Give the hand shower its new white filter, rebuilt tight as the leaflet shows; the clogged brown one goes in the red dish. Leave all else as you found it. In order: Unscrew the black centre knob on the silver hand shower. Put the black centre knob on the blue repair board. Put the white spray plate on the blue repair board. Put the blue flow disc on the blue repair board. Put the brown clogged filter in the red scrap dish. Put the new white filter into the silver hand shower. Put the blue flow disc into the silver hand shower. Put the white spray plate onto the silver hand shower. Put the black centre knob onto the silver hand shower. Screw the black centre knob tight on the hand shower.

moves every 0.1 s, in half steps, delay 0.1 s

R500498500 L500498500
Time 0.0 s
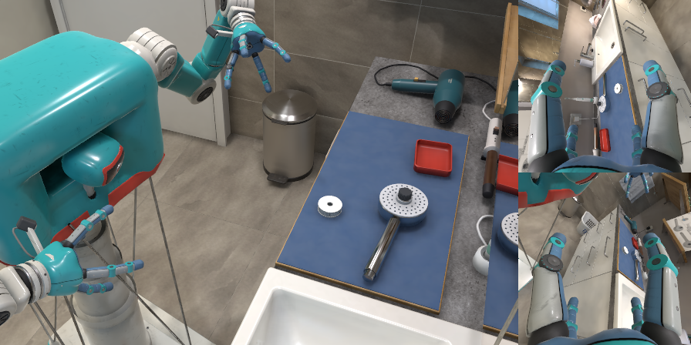C541 R433669394557537574581488443126t500427623i572500623m500572623r428500623e350697342 L496649506521534408409540494126t500573623i573500623m500427623r427500623e452693569

R500492500e495488493 L500492500e506502492
R499480502e485462481 L499480502e519498481
R499464502e479436476 L499464502e524486474
R499452502e482424475 L497452501e526472475
R500444500e488422476 L498444499e530462482
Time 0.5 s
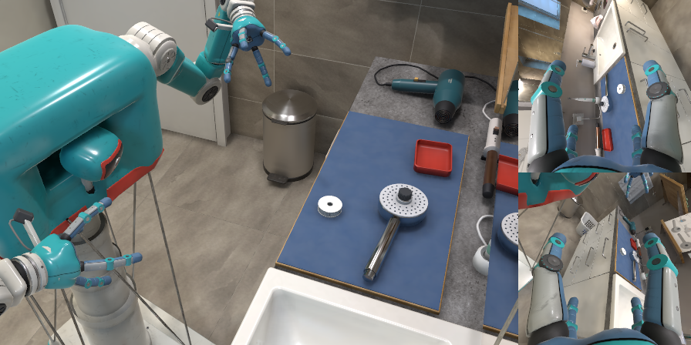C541 R433663394557537574581488443126t500427623i572500623m500572623r428500623e348689338 L496644506521534408409540494126t500573623i573500623m500427623r427500623e456692566

R498446499e489430481 L500448500e526462484
R500452500e490438488 L500454500e518464487
R499458502e491442491 L499458502e512466486
R499458502e488442492 L500458500e512466486
R500458500e488442492 L500458500e511466483
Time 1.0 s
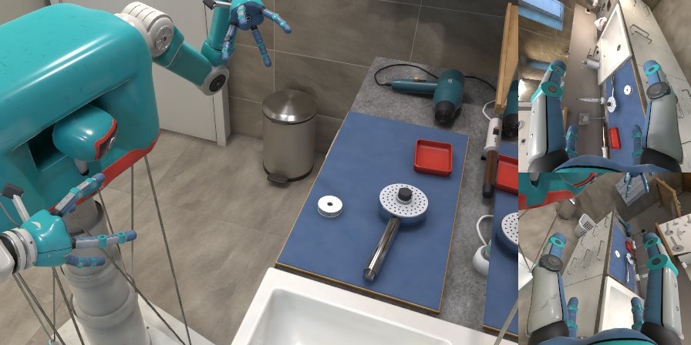C541 R433650394557537573581488443126t500427623i572500623m500572623r428500623e345670333 L496631506521534409409540494126t500573623i573500623m500427623r427500623e462681562

R500466500e485444494 L500464500e507472479
R500480500e487458495 L500480500e505486478
Re491480495 Le504498484
hold
hold
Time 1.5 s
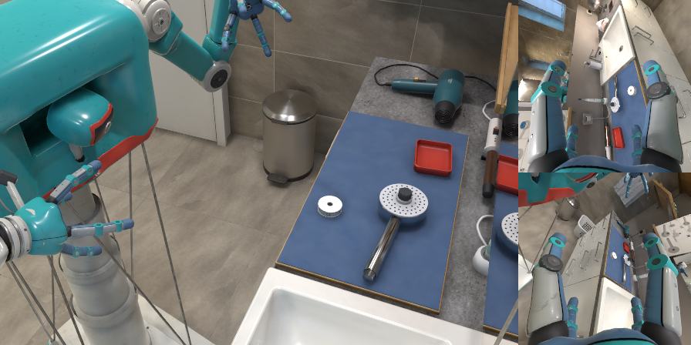C541 R433645394557537573581488443126t500427623i572500623m500572623r428500623e342658332 L496626506521534409409540494126t500573623i573500623m500427623r427500623e464676557

hold
hold
B504500504
B516500513
B531501528
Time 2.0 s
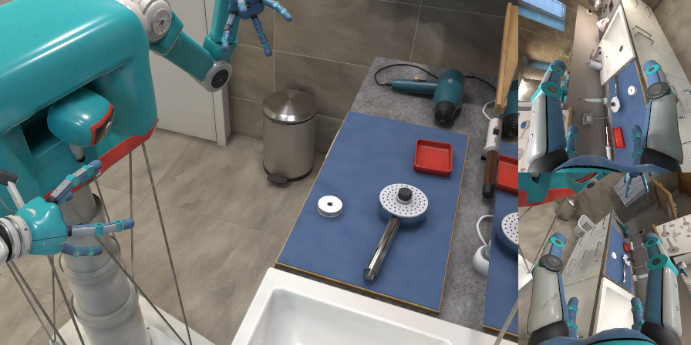C541 R434645393557537574582488443126t500427623i572500623m500572623r428500623e343658331 L496625506522534409409540493126t500573623i573500623m500427623r427500623e464676556

L509500496 B543501540
R508500497 B552501548
B556501554
B556503553
B550503547
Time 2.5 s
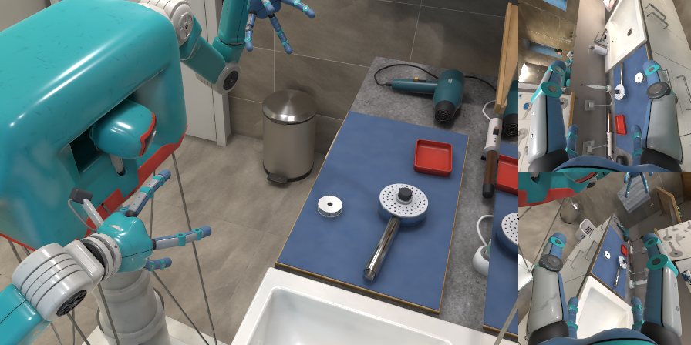C541 R465645386545537581589488456126t500427623i572500623m500572623r428500623e380658314 L510625507535534413411540480126t500573623i573500623m500427623r427500623e471676553

B540503536
B526504517
L495496502
R492496503
hold
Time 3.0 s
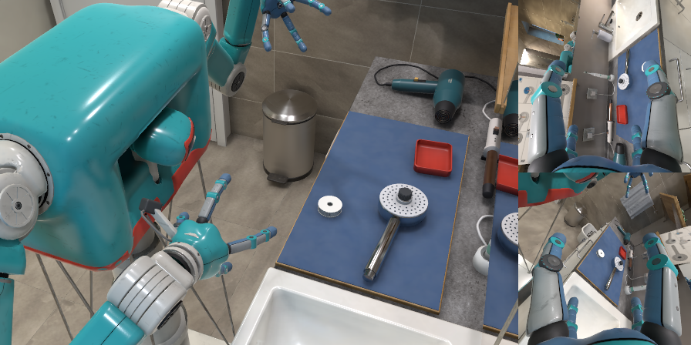C541 R484645385537537585593488465126t500427623i572500623m500572623r428500623e412658303 L518625509543534416413540472126t500573623i573500623m500427623r427500623e473676551

hold
hold
hold
hold
hold
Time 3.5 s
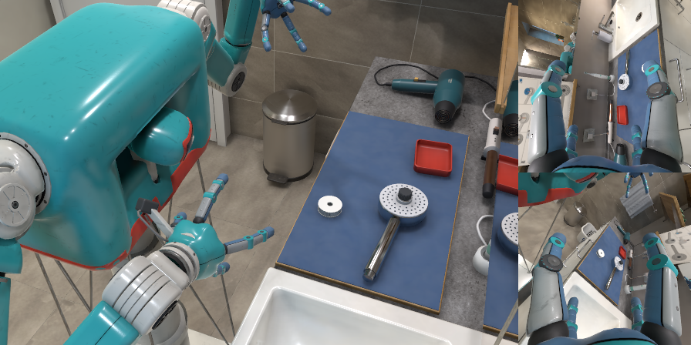C541 R483645385537537585593488464126t500427623i572500623m500572623r428500623e411658303 L518625509543534416413540472126t500573623i573500623m500427623r427500623e474676551

hold
R504498502t500501500i499500500m500499500r501500500 L503500499t500499500i499500500m500501500r501500500 B500500500
R517500506501502507500t500509500i491500500m500491500r509500500 L518504496505500503500t500491500i491500500m500509500r509500500e495490513
R536502514502506514500t500512500i488500500m500488500r512500500 L540510492512500504500t500488500i488500500m500512500r512500500e492476529
R556506522501510521500t500511500i489500500m500489500r511500500 L566520485517500506500t500489500i489500500m500511500r511500500e495458545
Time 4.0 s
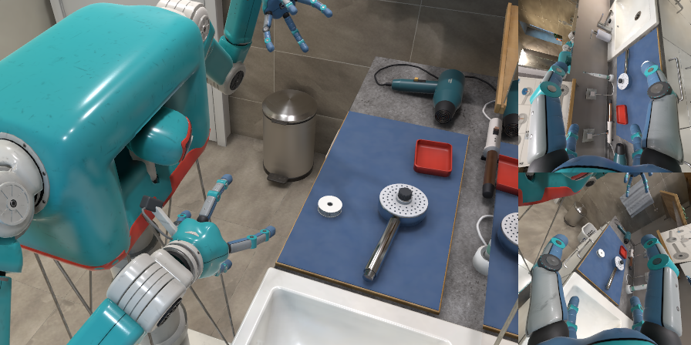C541 R486645385537538585593491463121t500433624i567500624m500567624r433500624e413658303 L520626508542537417412540473122t500568624i568500624m500432624r432500624e474675552

R569510527501514525500t500508499i490500499m500490499r510500499 L584528473522502509500t500492500i489500500m500511500r511500500e522452541
R573514529501514528500t500506500i489500500m500489500r511500500 L588532460525502508500t500494500i489500500m500511500r511500500
R573516529501514528500t500505500i489500500m500489500r511500500 L586534447527500509500t500495500i489500500m500511500r511500500
R573518529501516528500t500506500i488500500m500488500r512500500 L576534436527500509500t500495500i489500500m500511500r511500500
R571520528502516526500t500507500i489500500m500489500r511500500 L565534426529502510500t500494500i489500500m500511500r511500500
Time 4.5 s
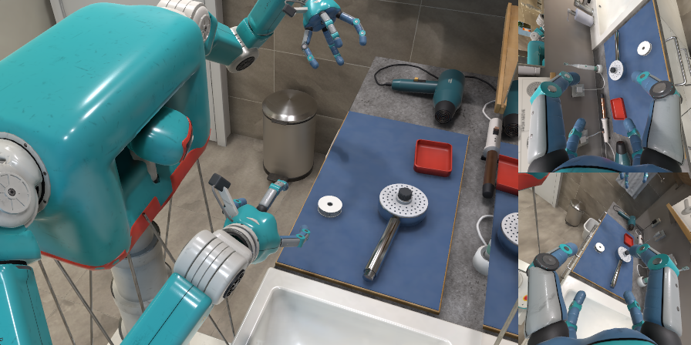C541 R505650393537546581587514452092t500445623i551500623m500551623r449500623e434656306 L542635498537557427409537483093t500555624i551500623m500449623r449500623e483663560

R571524528502516526500t500508500i489500500m500489500r511500500 L550538416530502511500t500492500i489500500m500511500r511500500
R570528525502516526500t500508500i490500500m500490500r510500500 L535542410532502512500t500492500i488500500m500512500r512500500e589448476
R570528525502516523500t500508500i495500500m500495500r505500500 L519546406535502516500t500491500i489500500m500511500r511500500e595452459
R568530526502516523500t500508500i496500500m500496500r504500500 L511550409538502517500t500492500i495500500m500505500r505500500e598456440
R566532525502516523500t500502500i496500499m500496499r504500499 L523552415543504518500t500489500i495500500m500505500r505500500e600462419
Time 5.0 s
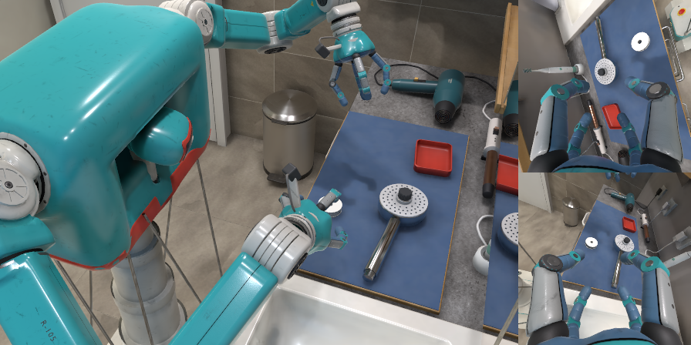C541 R524658400537554576573534441068t500457623i538500623m500538623r462500623e451656316 L552648475526581448404528495066t500544624i535500624m500465624r465500624e506649555

R566536525502518523500t500509498i484500496m500484496r516500496 L539552421543506518500t500498499i495500499m500505499r505500499e597456408
R566538525502518523500t500503500i498500500m500498500r502500500 L555552425542506519500t500491497i484500495m500516495r516500495e589442406
R564538524501518521500t500511498i489500497m500489497r511500497 L563552431541504521500t500494500i499500500m500501500r501500500e577444398
R562540523501516521500t500501501i507500502m500507502r493500502 L559544438537504519500t500490498i490500497m500510497r510500497e563452391
R559542521501516521500i506500501m500506501 L548536446535506516500t500500501i507500502m500493502r493500502e549452397
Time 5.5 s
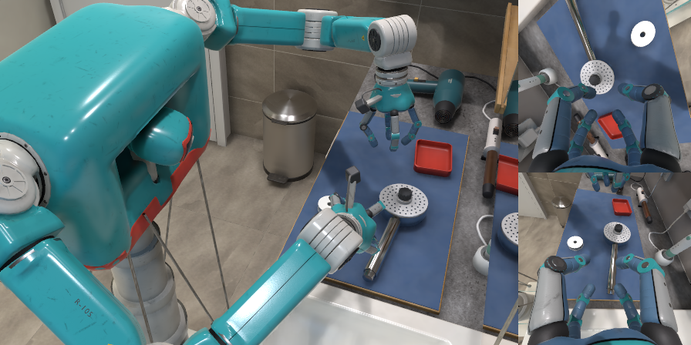C541 R542669406536561571554548431048t500466622i528500622m500528622r472500622e464655328 L565663456508598483401509508045t500532622i526500622m500474622r474500622e531636531

R547534518501514516500 L535524462526504511500t500501501e531460422
R534522513502510510500 L524514476517502506500e517478446
R516510508500506504500r498500500 L510506489
L502500496502500501500
L497498501
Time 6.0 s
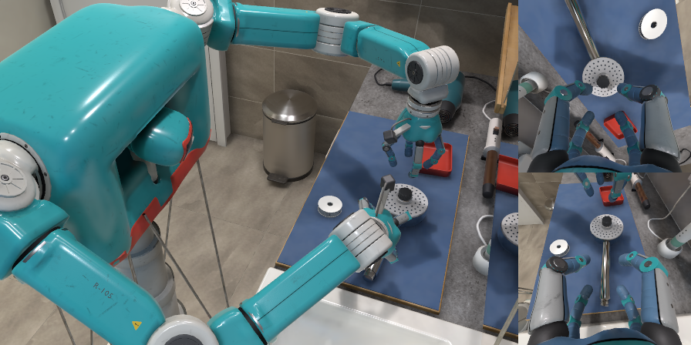C541 R552677409535564568541554427057t500465623i535500623m500535623r465500623e471654338 L573669448500600500401500511050t500532623i531500623m500469623r469500623e538628512

hold
hold
hold
hold
hold
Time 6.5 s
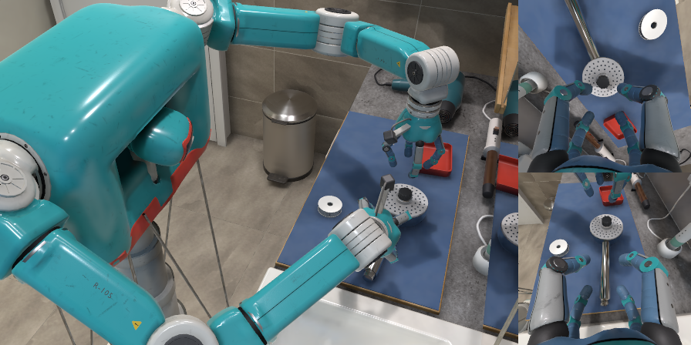C541 R552677409535564568542554427057t500465623i535500623m500535623r464500623e471654338 L572669448500600500401500511051t500532623i532500623m500468623r468500623e538628512

hold
R497494501 L497494501
hold
hold
hold
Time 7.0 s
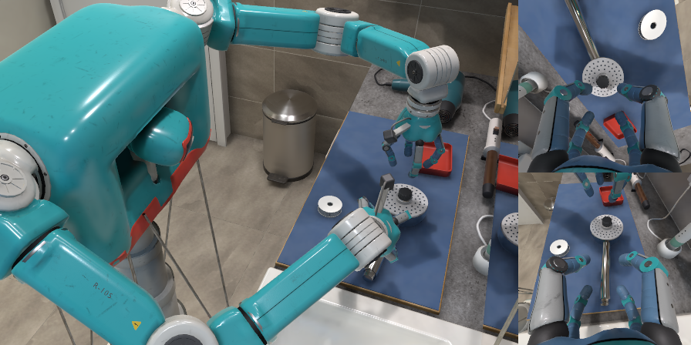C541 R552676409535564568542554427057t500465623i535500623m500535623r464500623e471654338 L572668448500600500401500511051t500532623i532500623m500468623r468500623e538628512

R502512505 L499502502500508500500
R503526508500502500500 L500508500500518500500
R504534509 L500518500500528500500
R505534507500502500500 L498524499500538500500
R503536508 L500532500500548500500
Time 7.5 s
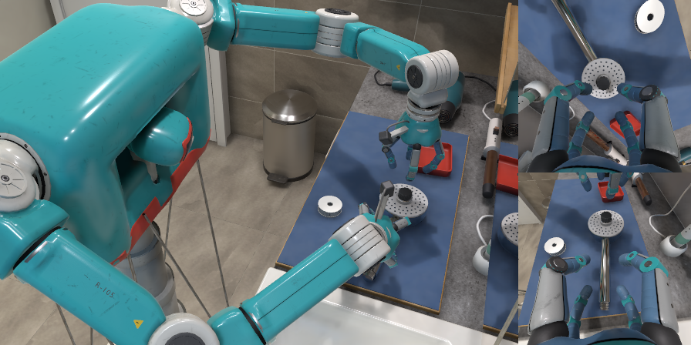C541 R553682411536564567541554427057t500465623i535500623m500535623r464500623e471656340 L573672448500600500404500527051t500532623i532500623m500468623r468500623e538628512

R501536507500502500500 L500540500500554500500
R502534505 L500542500500552500500
R501532503 L500540500499548497500
R499528502 L500534500499538497500
R499520502 L497530501500526500500
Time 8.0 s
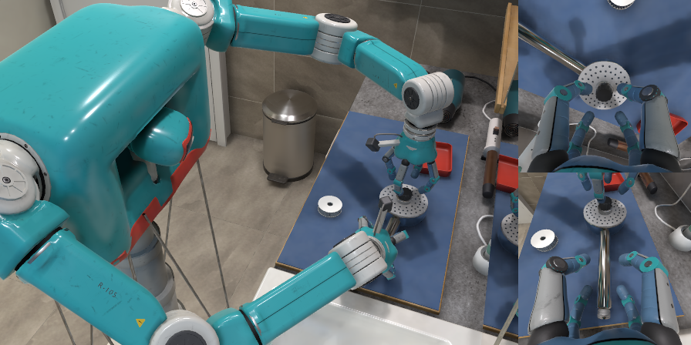C541 R554692412536564567540554426057t500465623i535500623m500535623r464500623e470659343 L573683448500600500426500567051t500532623i532500623m500468623r468500623e538632512

R499516502 L497524501500514500500
R497512501 L499518502
L499508502
R498500499
hold
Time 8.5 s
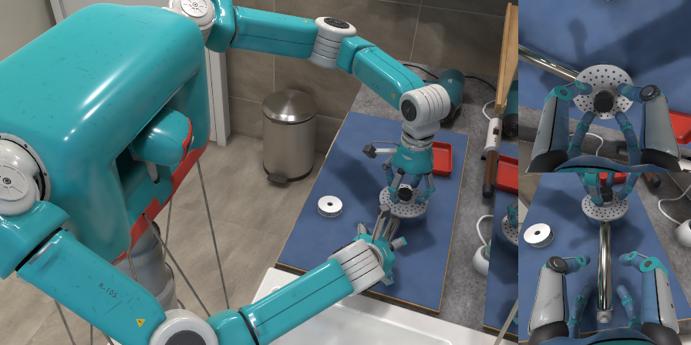C541 R554696412536564567540554426057t500465623i535500623m500535623r464500623e469661345 L573688448500600500432500573051t500532623i532500623m500468623r468500623e537634512

hold
L498496499
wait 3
Rm500495502r506500501
hold
Rm500494501r506500501
Rm500492500r508500500
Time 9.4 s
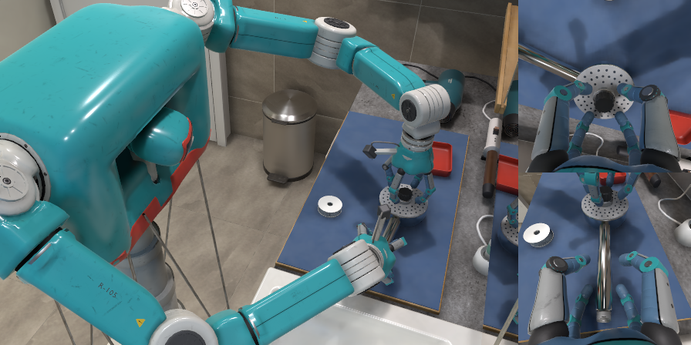C541 R554696412537564567540554426055t500465623i535500623m500533624r467500624e469661345 L573688448500600500432500573051t500532623i532500623m500468623r468500623e537634512

Rm500491499r508500500
Rm500491499r509500499
Rm500491499r509500499
Rm500491498r510500498
Rm500491498r509500498
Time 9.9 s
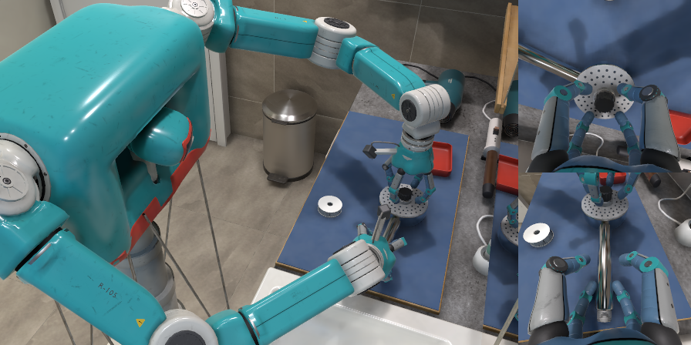C541 R554696412536564567540554426047t500465623i535500623m500525625r475500625e469661345 L573688448500600500432500573051t500532623i532500623m500468623r468500623e537634512

hold
hold
L499500502t500491500i492500500m500508500r508500500
Lt500488500i488500500m500512500r512500500
L500500500t500487500i488500500m500512500r512500500
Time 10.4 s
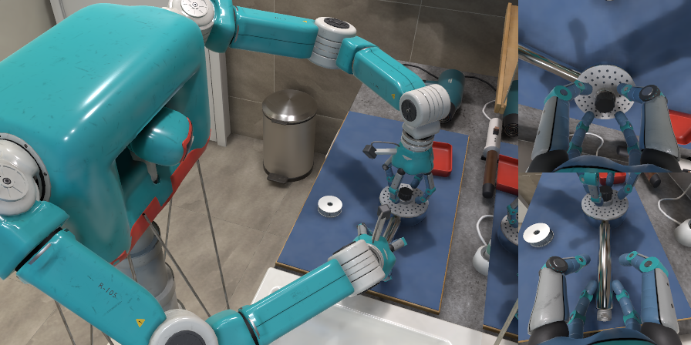C541 R554696412537564567540554426046t500464623i535500623m500524625r476500625e469661345 L573688448500600500432500573048t500531623i531500623m500469623r469500623e537634512

Lt500487500i487500500m500513500r513500500
Lt500496498i495500498m500505498r505500498
Lt500491495i486500493m500514493r513500493
Lt500483489i476500485m500525484r524500485
L497496501500492500500t500479487i471500481m500529481r529500481
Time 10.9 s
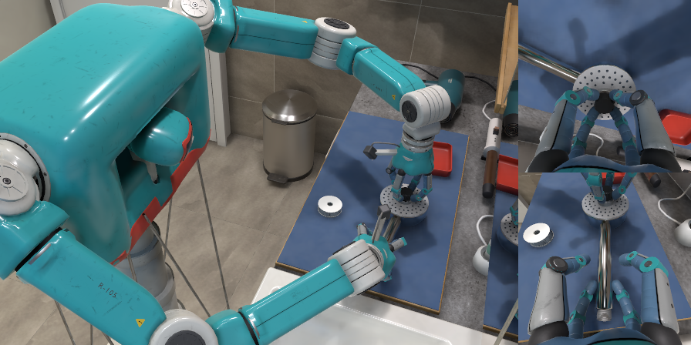C541 R554696412537564567540554426046t500464623i535500623m500524625r476500625e469661345 L573689448500600500432500573024t500518623i519500623m500481623r481500623e537635511

L497494501500452500500i472500482r527500482
L498494499500408500500i473500482
L498496499500386500500e496516495
L497496501500382500500t500481489
L497496501500382500500
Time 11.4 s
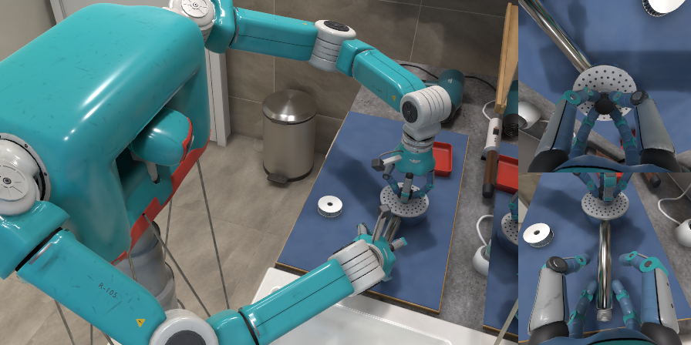C541 R554696412537564567540554426046t500464623i535500623m500524625r476500625e469661345 L573689448500600500403500525021t500517622i517500622m500482622r483500622e537637511

L499494502500382500500e494520495
L499496502500380500500
L497496501500380500500
L497496501500382500500
L497494501500382500500
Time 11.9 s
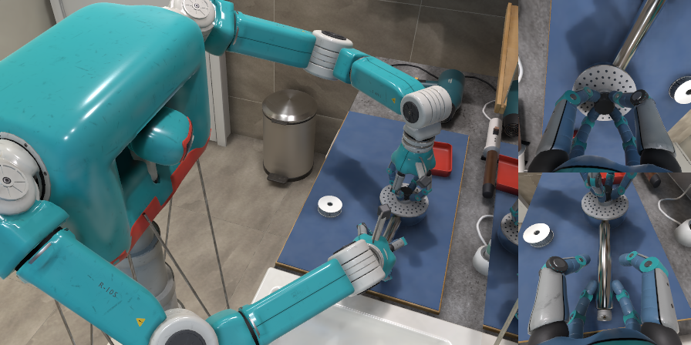C541 R554696412536564567540554426046t500464623i535500623m500524625r476500625e469661345 L573689448499600500434500425021t500517622i517500622m500482622r483500622e535641510

L498494499501382498500e492522494
L497496501501382498500
L497496501500382500500
L499494502500382500500e498504499
L500496500500380500500
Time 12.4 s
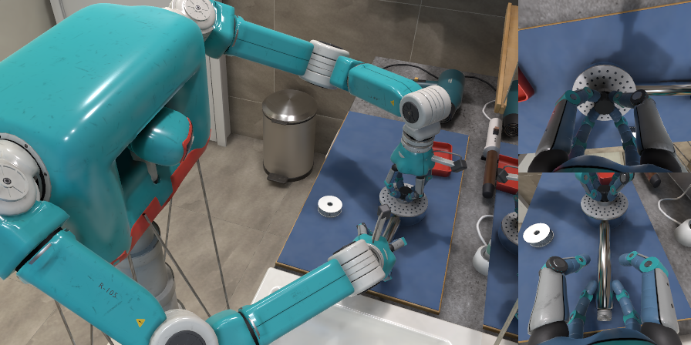C541 R554696412536564567540554426046t500464623i535500623m500524625r476500625e469661345 L573688448500600500536500407021t500517622i517500622m500482622r483500622e533646508

L498496499500380500500e500496500
L497496501500382500500
L497494501501382498500e503494504
L497496501500382500500
L498494499500382500500e502496501
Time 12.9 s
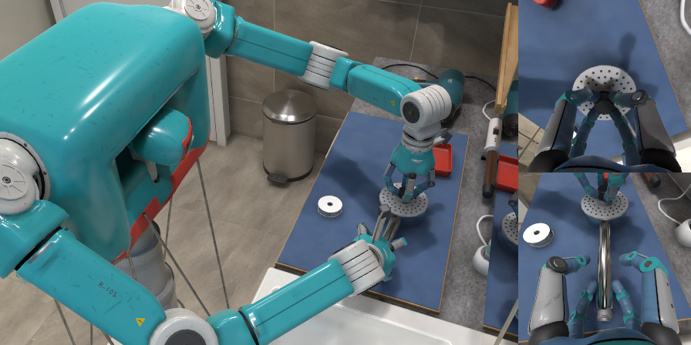C541 R554696412537564567540554426046t500464623i535500623m500524625r476500625e469661345 L573689448500600500599500490021t500517622i517500622m500482622r483500622e533646508

L497496501500382500500
L498494499500382500500e500500500
L497496501500380500500
L500494500500380500500
L497496501500382500500
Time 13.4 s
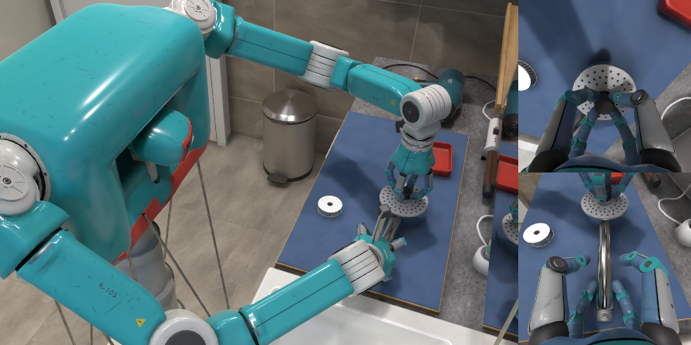C541 R554696412537564567540554426046t500464623i535500623m500524625r476500625e469661345 L573688448500600500555500584021t500517622i517500622m500482622r483500622e533647508

L497496501500390500500
L497496501500430500500
L498496499500474500500
hold
hold
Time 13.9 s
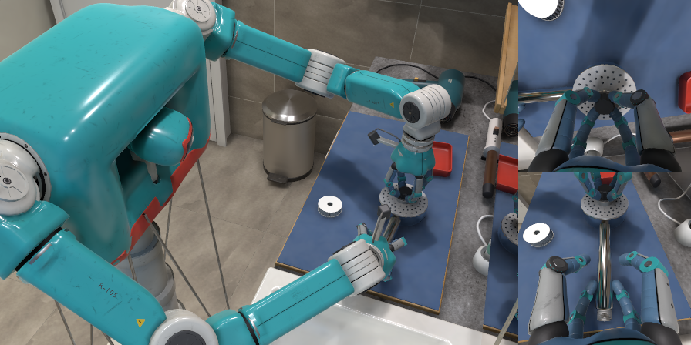C541 R554696412536565567540554426046t500464623i535500623m500524625r476500625e469661345 L573688448500600500483500598021t500517622i517500622m500482622r483500622e532650506

hold
hold
L497494501
hold
L497494501
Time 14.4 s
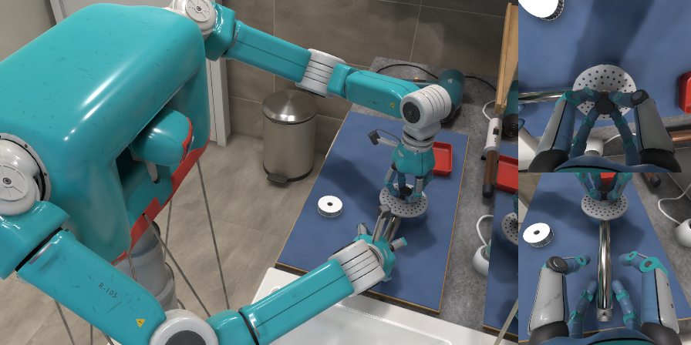C541 R554696412536565567540554426046t500464623i535500623m500524625r476500625e469661344 L573688448500600500483500599021t500517622i517500622m500482622r483500622e532650506

hold
hold
L498494499t500490495i485500492m500515492r514500493
Lt500501500i499500500m500501500r501500500
Lt500502500i501500500m500499500r499500500
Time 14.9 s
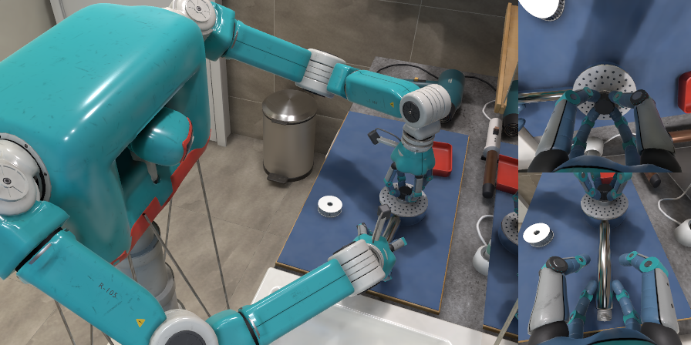C541 R554696412536564567540554426046t500464623i535500623m500524625r476500625e469661344 L573688448500600500483500599022t500517622i517500622m500482622r483500622e532650506

Lt500502500i502500500m500497500r498500500
Lt500503499i503500499m500497499r497500499
L497494501500508500500t500504500i505500500m500495500r495500500
L499496502500548500500t500505500i505500500r495500500
L499498502500592500500t500504501i504500501m500496501r496500501
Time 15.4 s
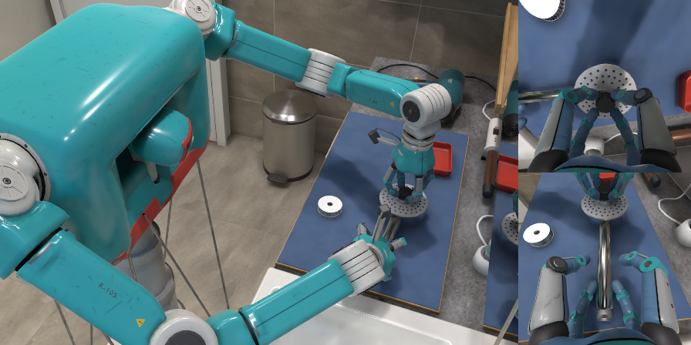C541 R554696412536564567540554426046t500464623i535500623m500524625r476500625e469661345 L573688448500600500485500599030t500522622i521500622m500478622r478500622e532650506

L499498502500612500500i503500501m500497501
L497498501500616500500
L498496499500618500500
L497496501498618499500r499500500
L499496502498618499500
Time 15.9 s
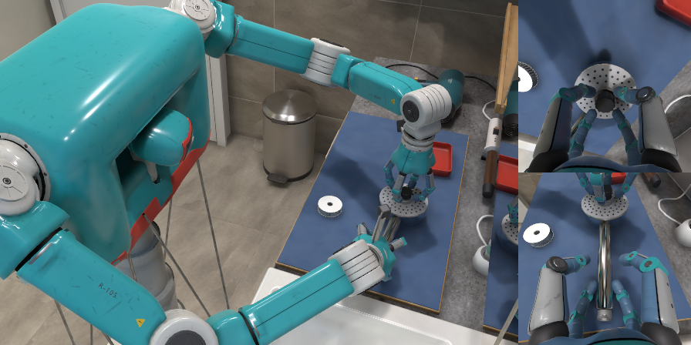C541 R554696412537564567540554426046t500464623i535500623m500524625r476500625e469661345 L573688448500600500574500568038t500526623i526500623m500474623r475500623e534644508

L499498502500618500500
L498498499500618500500
L498498499500618500500
L499496502500618500500
L499496502498616499500
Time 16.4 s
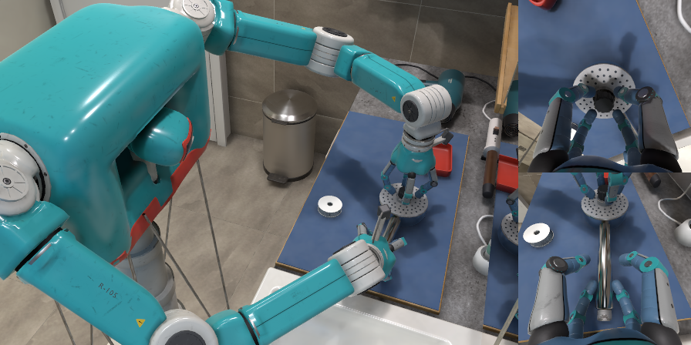C541 R554696412537564567540554426046t500464623i535500623m500524625r476500625e469661345 L573688448500600500594500466038t500526623i526500623m500474623r474500623e536639510

L497496501498616499500
L497496501500618500500e502492501
L498496499500618500500
L498498499500618500500
L499496502498618499500
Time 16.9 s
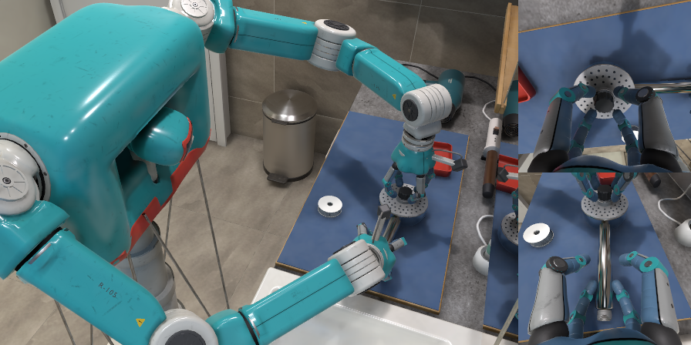C541 R554696412537564567540554426046t500464623i535500623m500524625r476500625e469661345 L573688448499600500513500401038t500526623i526500623m500474623r474500623e537635511

L497496501498618499500
L497496501500618500500
L497498501501618498500
L500498500500618500500
L500496500500618500500
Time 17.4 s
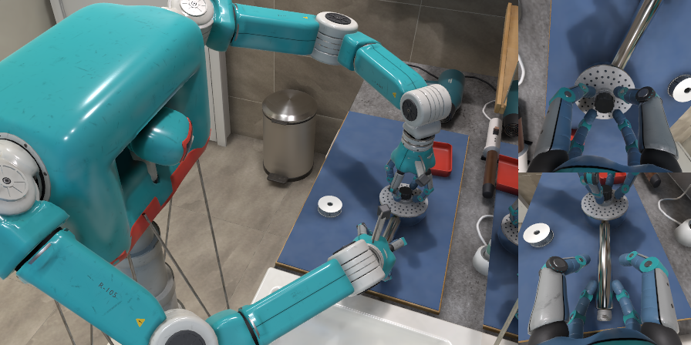C541 R554696412536564567540554426046t500464623i535500623m500524625r476500625e469661345 L573688448500600500418500443038t500526623i526500623m500474623r474500623e538631512

L497496501500618500500
L497496501500618500500
L497496501500618500500
L500496500500610500500
L499498502500568500500
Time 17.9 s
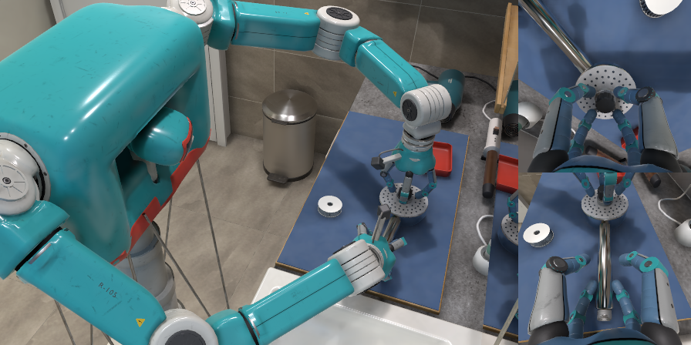C541 R554696412537564567540554426046t500464623i535500623m500524625r476500625e469661345 L573688448500600500412500547038t500526623i526500623m500474623r474500623e538628512

L499498502500524500500
hold
hold
L499498502t500496500i496500500m500504500r504500500
L498500504498500499500t500488500i488500500m500512500r511500500
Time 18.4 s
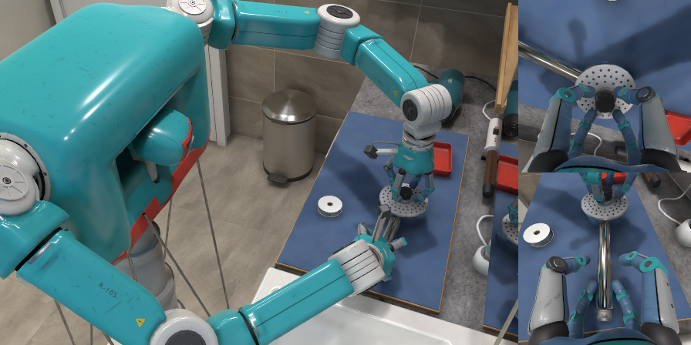C541 R554696412537564567540554426046t500464623i535500623m500524625r476500625e469661345 L573688448500600500430500571038t500526623i526500623m500474623r474500623e538628512

Li488500500r511500500
Lt500495500i495500500m500504500r505500500
L499496502t500495496i490500494m500510494r508500495
Lt500487492i479500487m500521487r518500489
Lt500486491i477500486m500522486r519500488
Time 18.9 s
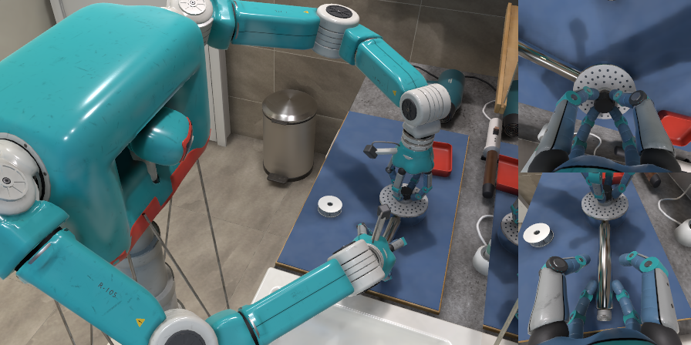C541 R554696412537564567540554426046t500464623i535500623m500524625r476500625e469661345 L573688448500600500430500571025t500518624i520500624m500481624r482500623e538628512

L497496501500492500500m500521488r517500490
L497496501500452500500t500487493m500520489r517500491e498510499
L498496499500408500500
L498496499500388500500
L499494502500384500500
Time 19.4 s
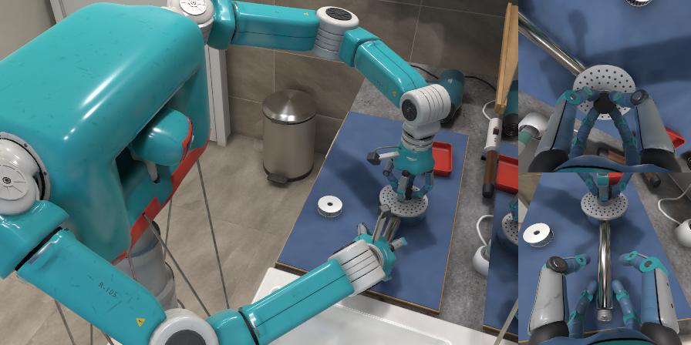C541 R554696412537564567540554426046t500464623i535500623m500524625r476500625e469661345 L573688448500600500410500543022t500517622i519500623m500482622r483500621e538629512

L499494502500382500500
L499496502500382500500
L497496501500382500500
L497496501500382500500
R498496499 L499496502500382500500m501520488r516500491e496516498
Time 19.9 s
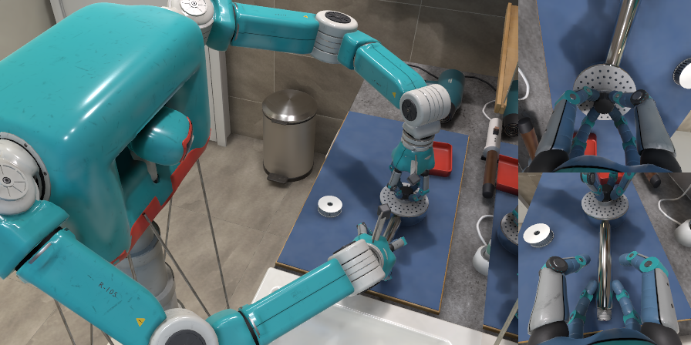C541 R554696412537564567540554426046t500464623i535500623m500524625r476500625e469661345 L573688448500600500420500440022t500517622i519500623m500482622r483500621e538631512

L499496502500382500500m501520488
L499496502500382500500t500486492i477500486m501521487r518500490
L499494502500382500500m501521488
L499494502500382500500t500484491i475500485m501523486r521500488
L499496502500382500500t500482489i473500483m501526484r524500486
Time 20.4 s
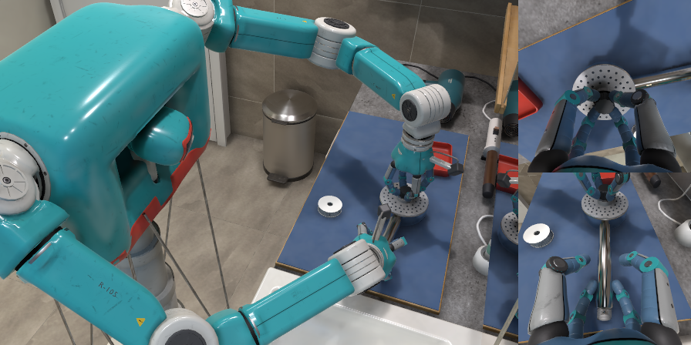C541 R554696412537564567540554426046t500464623i535500623m500524625r476500625e469661345 L573688448500600500516500401022t500518622i518500622m500482622r483500622e537635512

L497496501500382500500t500481488i472500481m501527482r525500484
L497494501500382500500m501527483e495520497
L499494502500382500500t500481489m501527483
L499496502500382500500t500487493i479500488m501520489r518500491
L499494502500382500500m501521488r518500490
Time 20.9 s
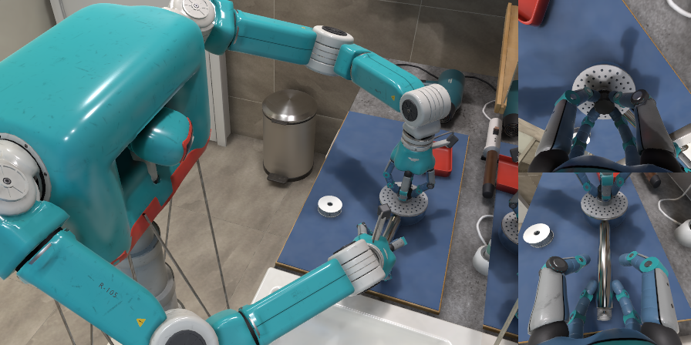C541 R554696412537564567540554426046t500464623i535500623m500524625r476500625e469661345 L573688448500600500595500469021t500517622i517500622m500482622r483500621e536639511

L497496501500384500500t500484491i476500485m501524486r521500488
L497496501500384500500t500486492i478500487m501522487r520500489
L497496501500382500500t500484491i476500486m501524486r522500488e491524491
L499496502500382500500t500482490i474500483m501526484r524500485
L499496502500382500500t500487493i480500489m501519489r517500491
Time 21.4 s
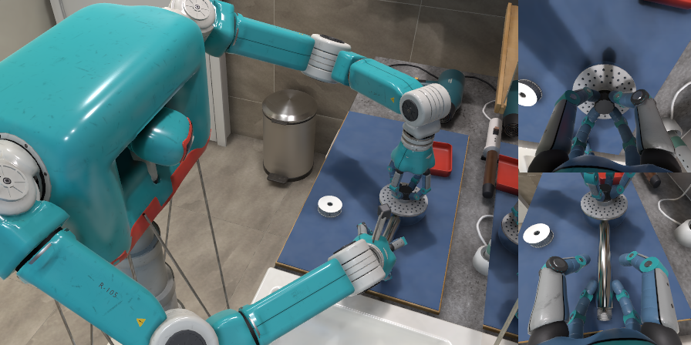C541 R554696412537564567540554426046t500464623i535500623m500524625r476500625e469661345 L573688448500600500572500569022t500517622i518500622m500482622r483500622e534644509

L497496501500382500500t500486493i479500488m501521488r519500490
L497494501500390500500t500484492i476500486m501524486r521500488
L499496502500432500500t500486492i478500487m501522487r519500489
L499496502500474500500t500487493i480500489m502520489r517500491
Lm502520489
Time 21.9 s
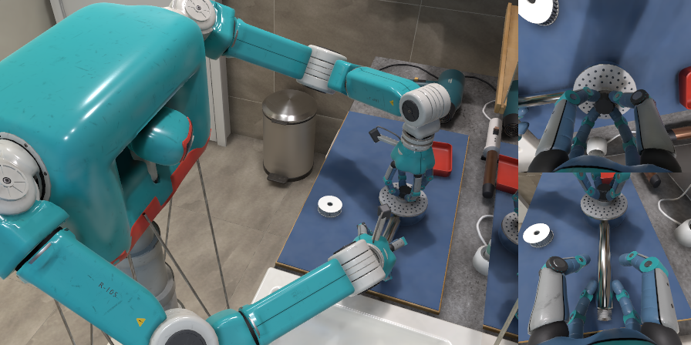C541 R554696412536564567540554426046t500464623i535500623m500524625r476500625e469661345 L573688448500600500486500599022t500517622i518500622m500482622r483500622e532649507

Lt500485492i477500487m501523487r520500489
Lt500488494i481500490m501519490r516500492
Lt500496498i493500497m500507497r506500497
L499494502t500501500i501500500m500499500r499500500
Lt500502500i502500500m500498500r498500500
L497494501t500503500i503500500m500497500r497500500
Lt500504500i503500500m500497500r496500500
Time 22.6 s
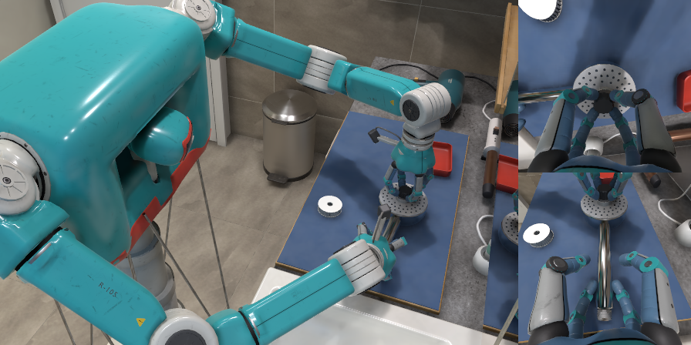C541 R554696412537564567540554426046t500464623i535500623m500524625r476500625e469661345 L573688449500600500484500599027t500519622i521500623m500479623r481500622e532649507

L498496499500508500500
L498498499500548500500
L497498501500592500500t500502500i502500500m500498500r497500500
L497498501500614500500t500503501i502500500m500498500r497500501
L498496499500618500500i502500500m500498500
